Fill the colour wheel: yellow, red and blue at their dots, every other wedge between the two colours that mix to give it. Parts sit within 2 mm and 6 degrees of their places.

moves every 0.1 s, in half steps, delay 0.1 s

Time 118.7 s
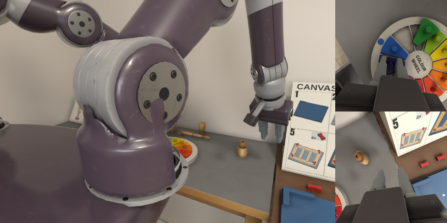C517 R580563391529590531573500432031e537452347 L485587420483590541593501536023e455484372

L494494499499498498500
L485476506499490498500
L469456515500482500500
L447448529500478500500
L429450542500478500500
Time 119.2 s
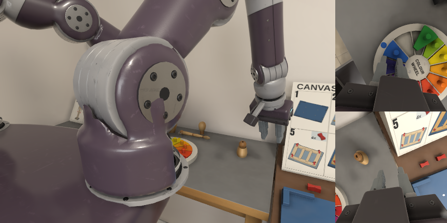C517 R580563391529590531573500432031e537452347 L482583422481590539590501543023e453480373

L418458550501478502500
L415466553501476502500
L413472551501476502500
L412476552501478502500
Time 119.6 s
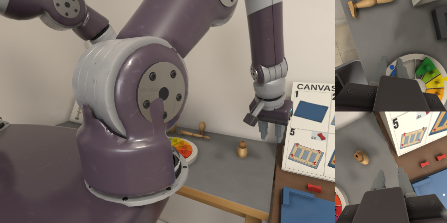C517 R580563391529590531573500432031e537452347 L466574432475590535582500557023e444473378

L409480555501478502500
L409482555501476502500
L410486553501476502500
L410490553501478502500
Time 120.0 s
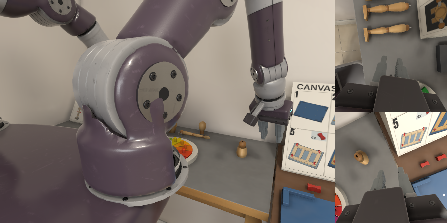C517 R580563391529590531573500432031e537452347 L447570444469590531571501570023e436471384

L411492555501478502500
L410494553501476502500
L410494553501476502500
L410498553501478502500
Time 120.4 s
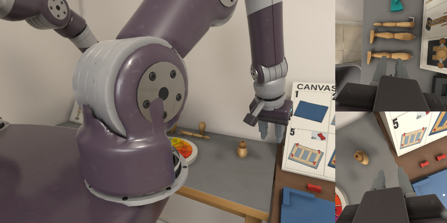C517 R580563391529590531573500432031e537452347 L429568455464590525558501581023e428472392

L410502553503478500500
L410506553503478500500
L410510553501478502500
L412514552501478502500e463538552
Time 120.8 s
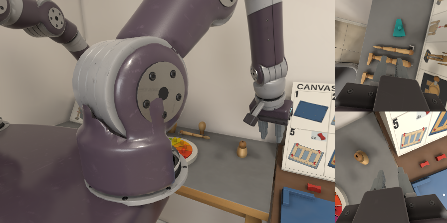C517 R580563391529590531573500432031e537452347 L410569467460590519543501590023e420477401

L413522551503478500500e463540557
L419532549503478500500e464548556
L439542535503478500500e474554549
L458546521501480502500e483552537
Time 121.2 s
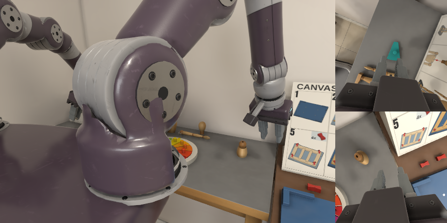C517 R580563391529590531573500432031e537452347 L392574478458590511527501596023e412486413

L480530510501488502500
hold
L500498500503500500500
hold
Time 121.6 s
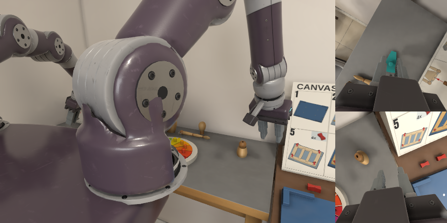C517 R580563391529590531573500432031e537451347 L386580481456590507518501598023e409493418

hold
hold
L501522502500500500508
L504544505
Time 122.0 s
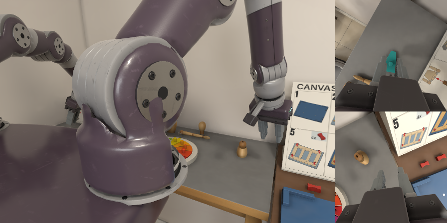C517 R580563391529590531573500432031e537452347 L387581482456590508518500598023e409493418

L504546505
L501532502
L499514498
hold
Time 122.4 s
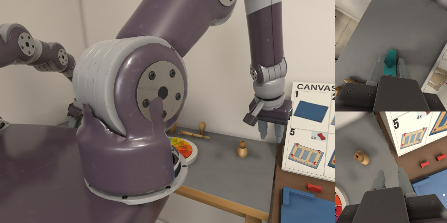C517 R580563391529590531573500432031e537452347 L387589483456590507518501598031e410501419

L500498497
hold
hold
hold
hold
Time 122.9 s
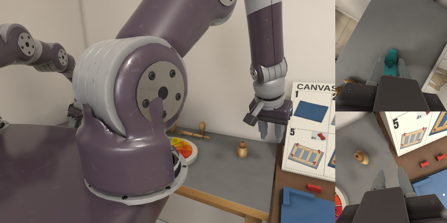C517 R580563391529590531573500432031e537451347 L387589482456590507518500598031e410501419

L500498497
hold
L500498497
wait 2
L499498498501500502469
hold
L500498497
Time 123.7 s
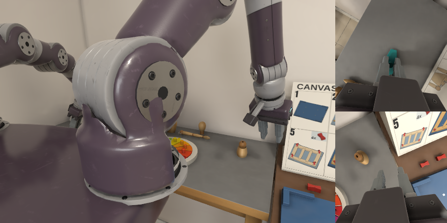C517 R580563391529590531573500432031e537451347 L387590482456589508518500598012e410501419

hold
L502486499500508497500
L504466499500524497500
L509454496500536500500
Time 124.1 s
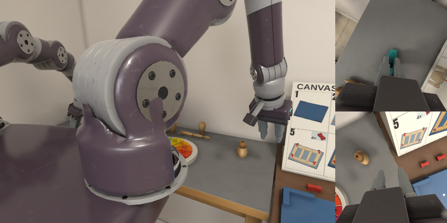C517 R580563391529590531573500432031e537452347 L388588483457590510523500597012e410500419

L517452493500538500500
L525454489499538498500
L529458489496538498500
R499498498 L532462486497538500500
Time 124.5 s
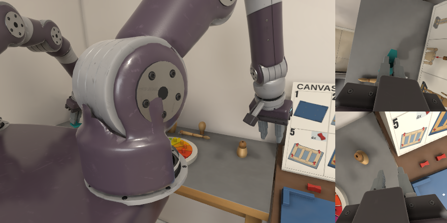C517 R580563391529590531573500432031e537452347 L392578481462590522550500587012e410485414

L537466486499538498500
L538468484499538498500
L540472483497538500500
L541474482497538500500
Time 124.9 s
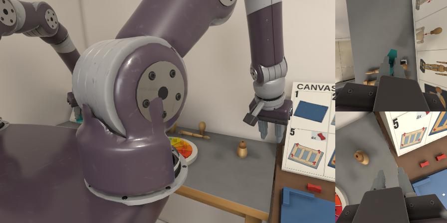C517 R580563391529590531573500432031e537451347 L400571478470590531573500569012e412475408

L543478481497538500500
L543480481499538498500
L546480481499538498500
L545482480496538498500
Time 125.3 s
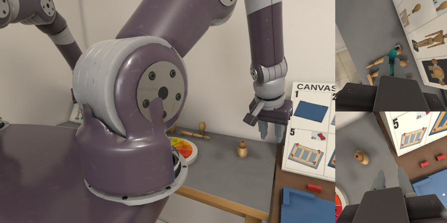C517 R580563391529590531573500432031e537451347 L410566475481591538589501545012e414467403

L546484479496538498500
L547486480497540500500
L548488477497540500500
L548488477499538498500
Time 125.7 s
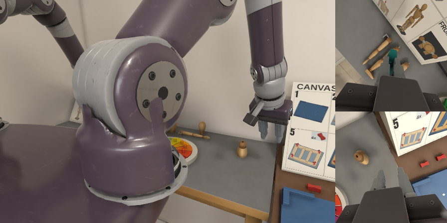C517 R580563391529590531573500432031e537451347 L420563470492591540599501517012e416461399

L548488477499538498500
L548492477497540500500
L548494477497540500500
L549494476497538500500
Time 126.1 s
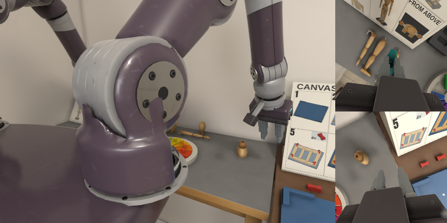C517 R580563391529590531573500432031e537451347 L431561465504592539599501487012e418457397

L549494476499538498500
L549494476499540498500
L551496475497540500500
L551498475497540500500
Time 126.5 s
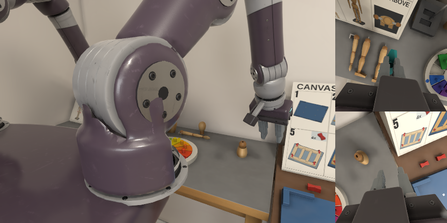C517 R580563391529590531573500432031e537451347 L441560460514592536591502459012e420455395

L549498476499540498500
L549500476499540498500
L549500476500538500500
L548502475498538501500
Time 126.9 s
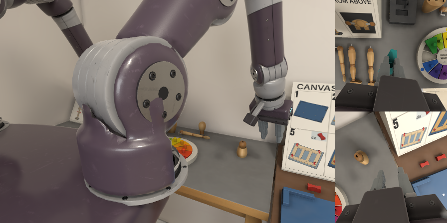C517 R580563391529590531573500432031e537451347 L452560455524593529575502434012e422456394

L545502474498538501500
L545504474499538498500
L545508474499540498500
L544508475500540500500
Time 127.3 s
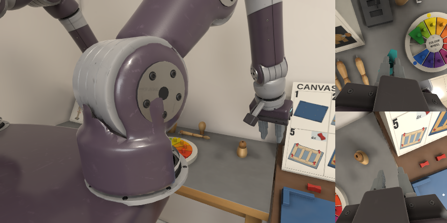C517 R580563391529590531573500432031e537451347 L462562450530593521553501415012e426458393

L543510474500538500500
L543512474500538500500
L541514475500538500500
L539518476498538501500
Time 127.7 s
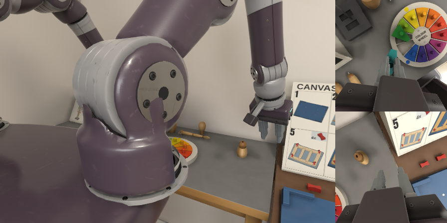C517 R580563391529590531573500432031e537451347 L472565445534593511526502403012e430461394

L538520477500538500500
L538524477500538500500
L533528478501538502500
L527534480501538502500
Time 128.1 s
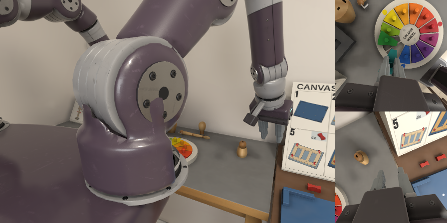C517 R580563391529590531573500432031e537451347 L481570440534594500497501400012e435467396

L523536483500538500500
L518540487502538499500
L510544490502538499500
L504536492500530500500
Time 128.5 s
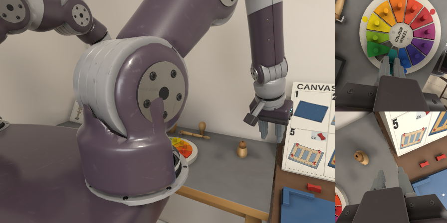C517 R580563391529590531573500432031e537451347 L486579437532594491468502405012e440475399

L499516496
L499502498
hold
hold
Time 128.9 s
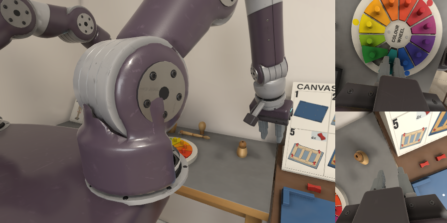C517 R580563391529590531573500432031e537451347 L487582436531594487459501409012e442480401

L500512497
L504524495498500501500
L506518495
L508508494498500497500
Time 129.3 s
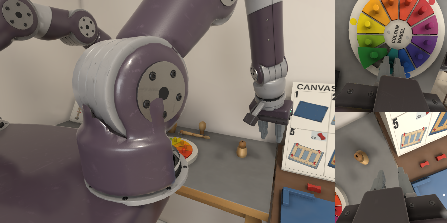C517 R580563390529590531573500432031e537451347 L487586435530594486459500409012e442482401

L504502495496500491500
L496504498493500488500
L493506500493500488500
L494508502495498489500
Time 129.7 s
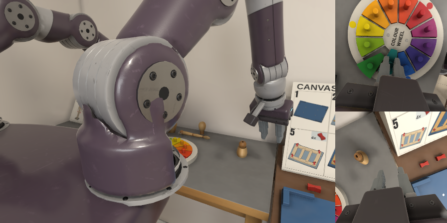C517 R580563390529590531573500432031e537451347 L488586435537592484459500409012e442484402

hold
L496508501499500498500
hold
hold
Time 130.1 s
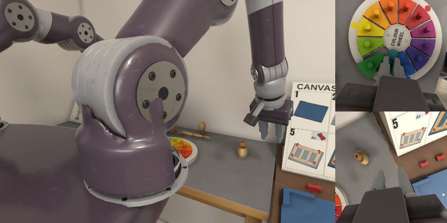C517 R580563390529590531573500432031e537452347 L488586435541589482459500409012e440485403

L494496499502500506500
L494486499504500509500
L494480502507500512500
L491480502509500516500
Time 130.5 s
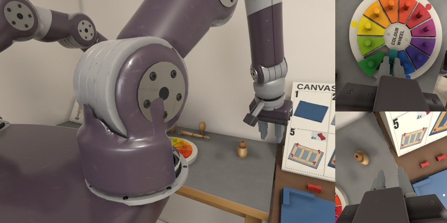C517 R580563391529590531573500432031e537452347 L488585436537592484459500409012e440484403

L493486500507500512500
hold
hold
hold
